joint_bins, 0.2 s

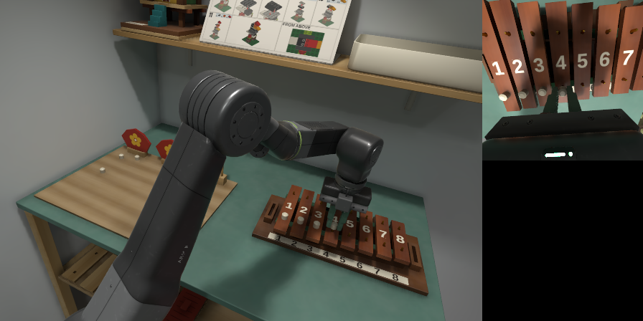R joints 25 39 64 1 77 -28, 553 -295 98, 1 0 -100, 5 -100 0, 16. Torso joints 264. Base. Camera -81 -255 606, 80 30 -51, 40 -91 9

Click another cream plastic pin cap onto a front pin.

128 129 129 128 126 128 0 128 128 128 128
